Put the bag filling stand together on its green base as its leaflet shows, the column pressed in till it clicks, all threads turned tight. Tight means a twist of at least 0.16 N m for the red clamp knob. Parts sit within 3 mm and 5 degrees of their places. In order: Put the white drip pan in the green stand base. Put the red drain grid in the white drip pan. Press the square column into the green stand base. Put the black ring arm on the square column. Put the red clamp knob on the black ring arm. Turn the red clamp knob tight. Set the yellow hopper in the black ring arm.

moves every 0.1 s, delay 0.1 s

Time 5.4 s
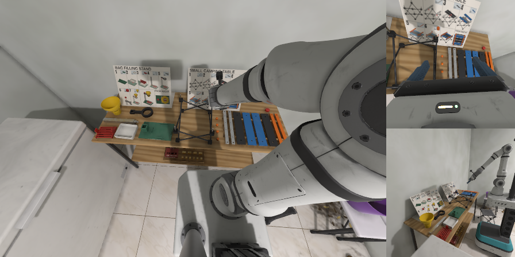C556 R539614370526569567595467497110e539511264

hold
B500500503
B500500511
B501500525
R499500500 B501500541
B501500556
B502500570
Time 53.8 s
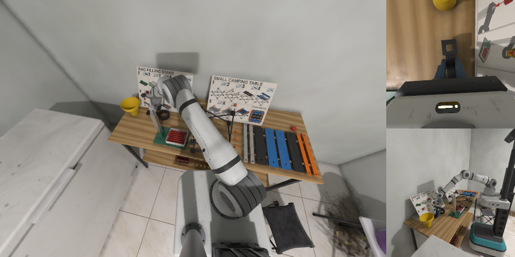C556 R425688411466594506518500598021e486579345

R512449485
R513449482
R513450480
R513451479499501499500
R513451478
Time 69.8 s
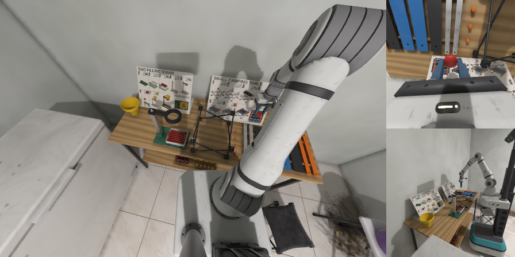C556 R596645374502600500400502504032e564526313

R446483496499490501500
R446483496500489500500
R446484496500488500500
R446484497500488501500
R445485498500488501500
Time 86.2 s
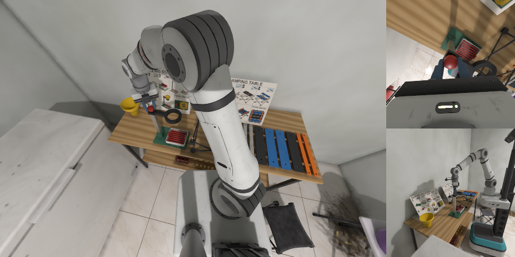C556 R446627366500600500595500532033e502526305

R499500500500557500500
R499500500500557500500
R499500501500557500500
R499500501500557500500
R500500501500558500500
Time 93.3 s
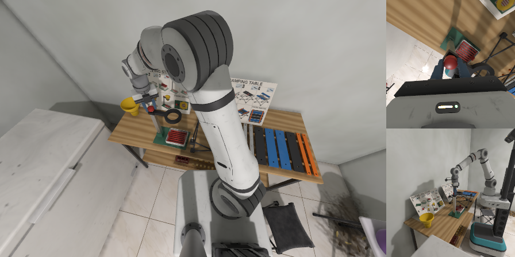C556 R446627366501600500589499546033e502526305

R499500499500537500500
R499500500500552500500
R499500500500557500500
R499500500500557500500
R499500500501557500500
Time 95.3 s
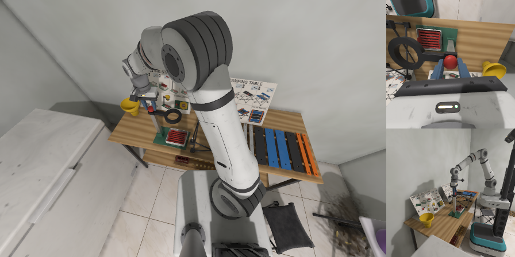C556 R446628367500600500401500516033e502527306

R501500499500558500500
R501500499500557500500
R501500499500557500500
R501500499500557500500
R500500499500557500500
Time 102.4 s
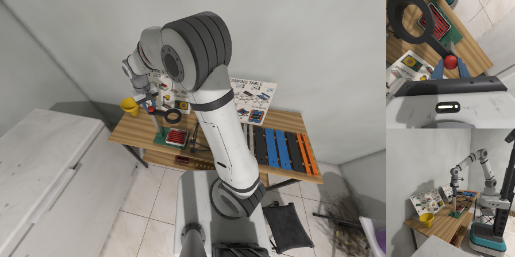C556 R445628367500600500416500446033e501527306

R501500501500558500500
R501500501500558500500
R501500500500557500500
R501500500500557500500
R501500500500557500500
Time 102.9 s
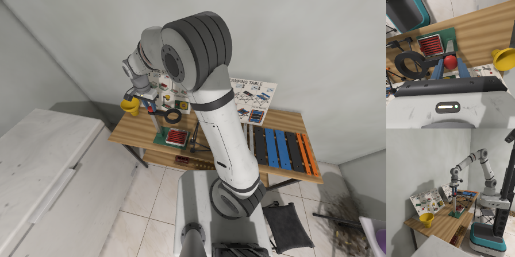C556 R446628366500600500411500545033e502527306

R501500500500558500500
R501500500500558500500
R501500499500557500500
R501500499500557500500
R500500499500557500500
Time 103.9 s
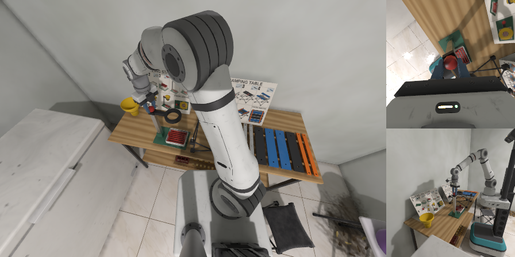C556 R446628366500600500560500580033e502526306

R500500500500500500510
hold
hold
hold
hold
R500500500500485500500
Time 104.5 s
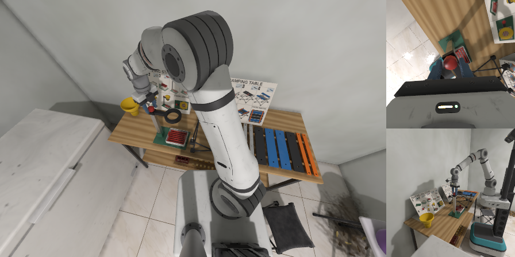C556 R446628366500600500560500580043e502526306

R501500500500463500500
R501500500501448500500
R501499501501444500500
R500499501500443500500
R499500501500443500500
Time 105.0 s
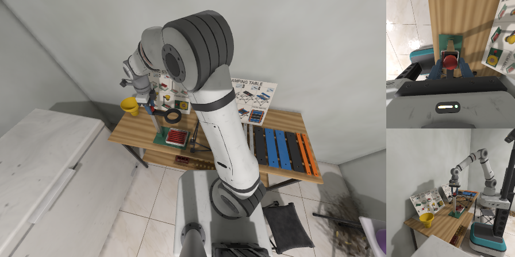C556 R446628366500600500499500600043e502526305

R499500501500443500500
R500500500500443500500
R500500500500443500500
R500500501500443500500
R499499501500442500500
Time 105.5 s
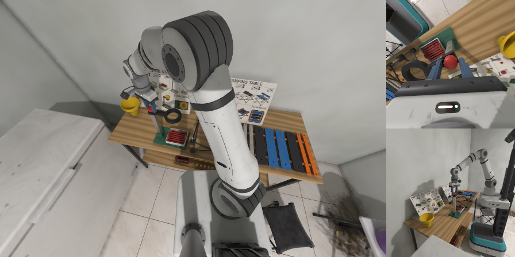C556 R446628366500600500413500550043e502527306

R499500500500442499500
R499500499500443499500
R499500499500443500500
R499500500500443500500
R500500500500443500500
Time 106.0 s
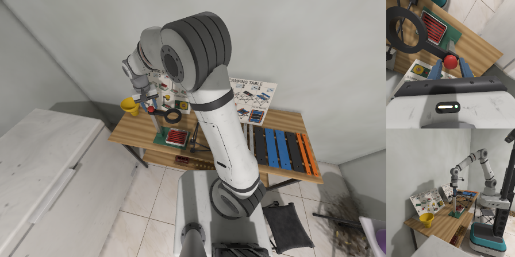C556 R445628367500600500413500450043e501527306

R500500499500443500500
R500500499500443500500
R500499499500443500500
R499500499500443500500
R500500499500457500500
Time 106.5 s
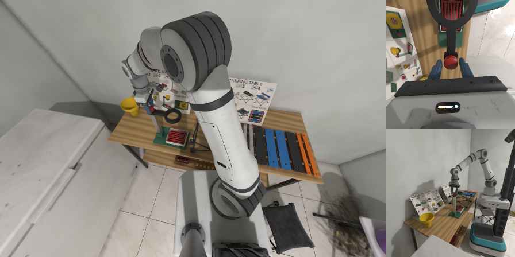C556 R445628366500600500499500400043e501527306

R500500499500480500500
R500499500500495500500
R500499500500500500483
hold
hold
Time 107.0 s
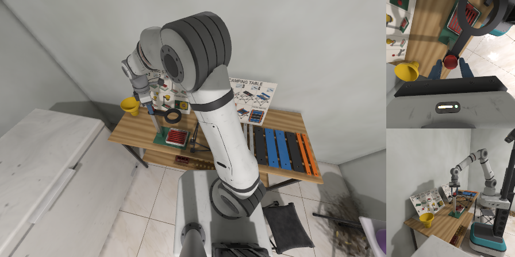C556 R445628366500600500537500407043e501527306

hold
hold
R500500501500512500500
R500500501500530500500
R500500501500542500504
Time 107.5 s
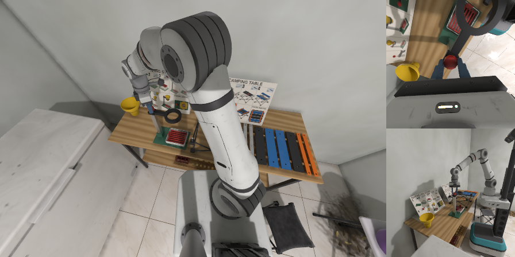C556 R445628366500600500531500405033e501527306

R500500501500546500500
R500500501500547500500
R501500501500547500500
R501500501500547500500
R501500501500547500500
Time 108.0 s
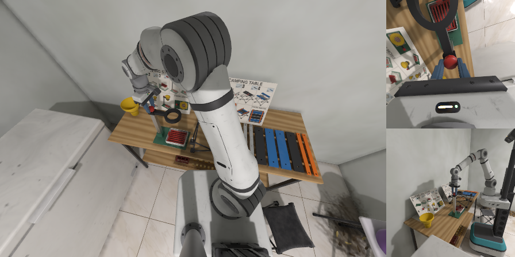C556 R445628366500600500452500412033e501527306

R501500501500542500500
R501500500500534500500
R501500500500528500500
R501500500500526500500
R501500500500526500500
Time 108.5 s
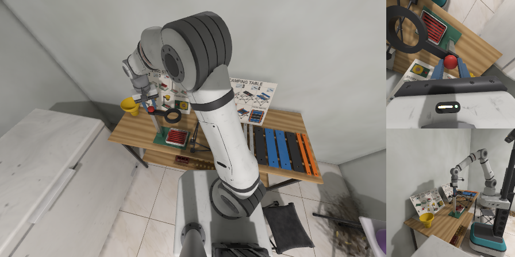C556 R445628367500600500407500463033e502527306

R501500500500527500500
R501500500500527500500
R501500500500527500500
R501500500500521500500
R500500500500511500500
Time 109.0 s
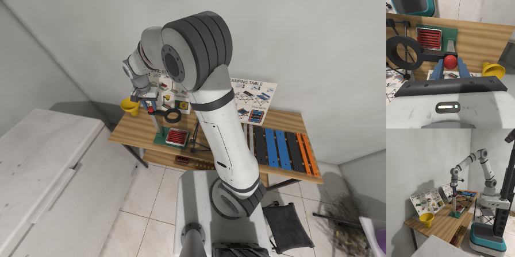C556 R446628367500600500400500508033e502527306

hold
hold
R500500500500501500516
hold
hold
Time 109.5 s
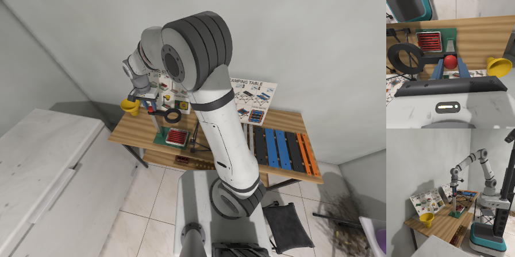C556 R446628367500600500402500517035e502527306

hold
hold
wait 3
R500486500
R500473501500500500479
R498471503501499500500
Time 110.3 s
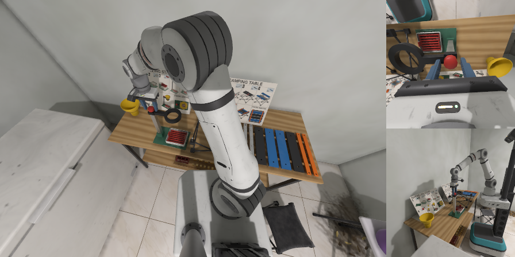C556 R446626366500600500402500518049e502526305

R495479506502498500500
R488487514503496501500
R482492523504495501500
R474502533505493502500
R468513540507491502500
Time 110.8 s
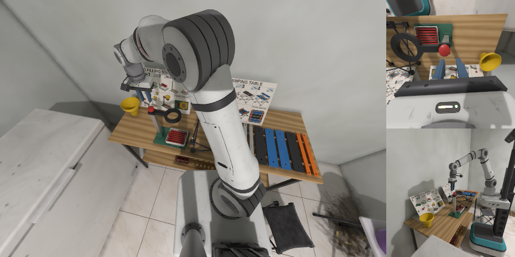C556 R441616373499600504401498513028e501527306

R467525541509489502500
R469533539510488502500
R472538536510488502500
R473540535510488502500
R473540534511488502500
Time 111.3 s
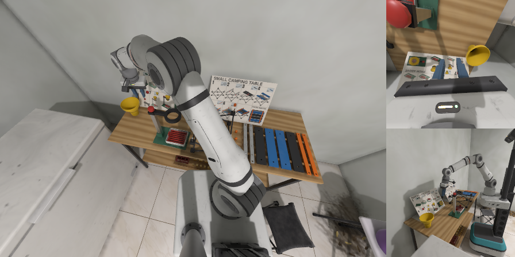C556 R425629393494598518400495493028e489541318

R473539534511488501500
R471538534510489500500
R471538534510489500500
R474536531509491500500
R480531526508493500500
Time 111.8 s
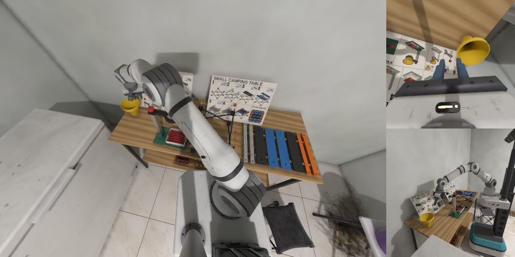C556 R411649410488594532404498472028e478561329

R487524518506495500500
R492517511504497501500
R496509505502498501500
R499504502
R500502501
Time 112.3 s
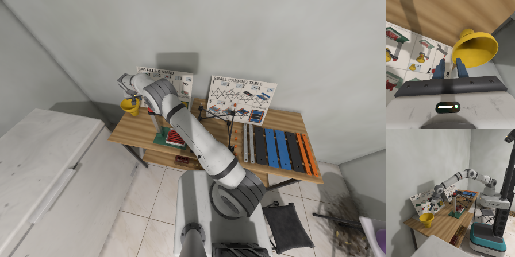C556 R404661419485591539407500464028e473575333

hold
hold
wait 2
R498501501
R495503503
R494507505
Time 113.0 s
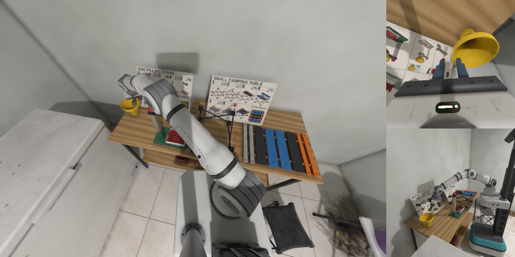C556 R404661420485591539407500464028e473576334

R495511506
R496516507
R495519509501499500500
R496517508
R498512506
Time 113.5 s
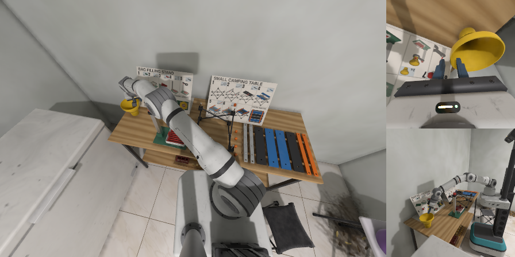C556 R401668423485591539407500464028e471586336

R499505503
hold
hold
R500500499500500500472
R500500500
hold
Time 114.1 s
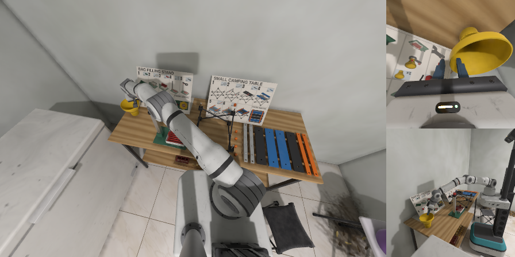C556 R400671425485591540407500463028e470591337

hold
hold
hold
hold
hold
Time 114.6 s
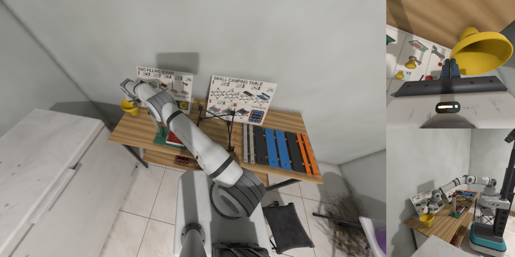C556 R400672425485591540407500463003e470591337

R500488500
R502475499
R509461495
R518455491500499500500
R528454487499498500500
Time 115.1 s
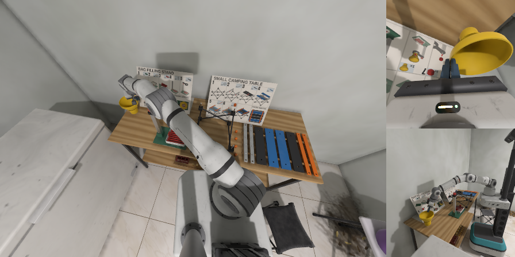C556 R402663424485590540407500463002e472583336

R535458484499498500500
R539461483499498500500
R541463481499497500500
R542464481
R542464481500498500500
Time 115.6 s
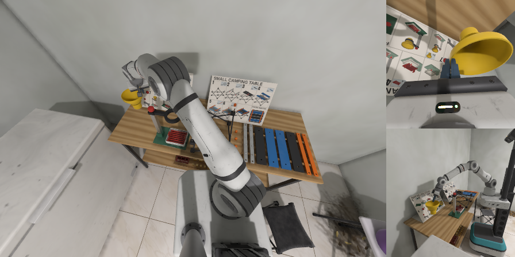C556 R420641416483591539409500459002e486552328

R542465481500498499500
R542465481499497499500
R542466481499497500500
R543466480
R543467479500498500500
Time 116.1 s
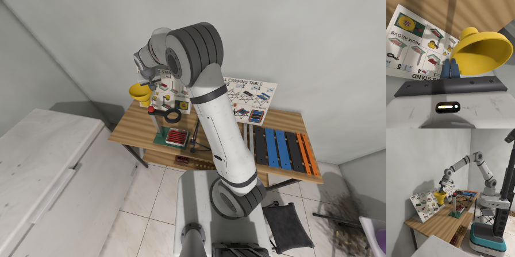C556 R442623406481591538411500455002e503531315

R542467478500498500500
R542468477500498500500
R542469475
R542472472500499500500
R541475469500498500500
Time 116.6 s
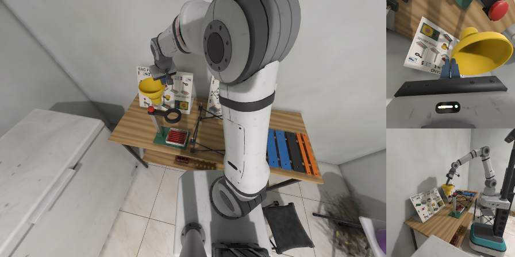C556 R464606394479590537412500452002e520518298

R538480464500498500500
R535486460500498500500
R530496459500497500500
R525504464500497500500
R515508477
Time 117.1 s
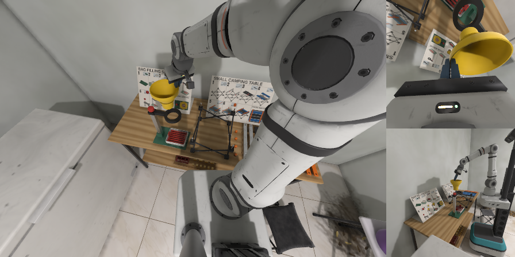C556 R483598375477590538414500449002e535511275

R507509489
R502508497
R501505499500499500500
R500502500
hold
